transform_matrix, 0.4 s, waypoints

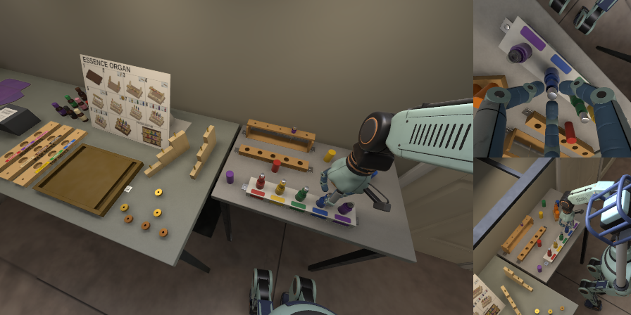R 312 -14 110, -1 0 -100, -6 100 0, 24, tips 0 -20 146, 17 9 146, -17 10 146. Base. Camera 49 222 594, 58 10 -81, 16 -99 0
matrix: -0.998 -0.055 -0.007 0.312 -0.055 0.998 0.000 -0.014 0.007 0.000 -1.000 0.110; gripper: 0.024; thumb: 0.000 -0.020 0.146; index: 0.017 0.009 0.146; middle: -0.017 0.010 0.146
base: 0.000 0.000 0.000

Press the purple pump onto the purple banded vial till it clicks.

matrix: -0.998 -0.055 -0.007 0.316 -0.055 0.998 0.000 -0.013 0.007 0.000 -1.000 0.129; gripper: 0.026; thumb: 0.000 -0.021 0.147; index: 0.019 0.010 0.146; middle: -0.019 0.010 0.146
